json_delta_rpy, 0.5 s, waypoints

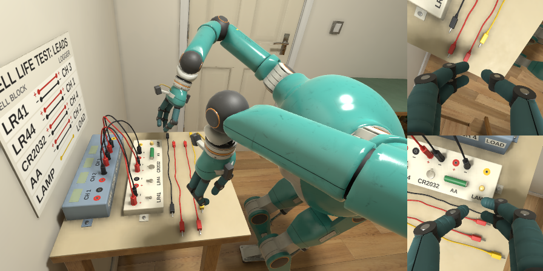R 543 -139 107, 37 13 -92, 33 -94 0, 17, tips 0 -18 145, 12 17 146, -12 16 146. L 447 199 126, 0 -14 -99, -90 -43 6, 17, tips 0 18 146, 12 -17 147, -12 -17 146. Base. Camera 553 550 526, -18 -82 -55, -98 16 8

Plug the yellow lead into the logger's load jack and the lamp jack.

{"right": {"position": {"x": -54.4, "y": -32.5, "z": -3.3}, "rotation": {"roll": -25.3, "pitch": 18.2, "yaw": 11.8}, "grip": 0.14, "thumb": {"thumb_x": 0.0, "thumb_y": 0.1, "thumb_z": -0.2}, "index": {"index_x": 0.0, "index_y": 0.8, "index_z": 0.4}, "middle": {"middle_x": 0.0, "middle_y": 0.5, "middle_z": 0.0}}, "left": {"position": {"x": -0.2, "y": -0.3, "z": 0.0}, "thumb": {"thumb_x": 0.0, "thumb_y": 0.3, "thumb_z": 0.1}, "index": {"index_x": 0.0, "index_y": -0.1, "index_z": -0.1}, "middle": {"middle_x": 0.0, "middle_y": -0.2, "middle_z": 0.0}}, "base": {"forward": 0.0, "left": -0.1, "turn_left": 0.0}}
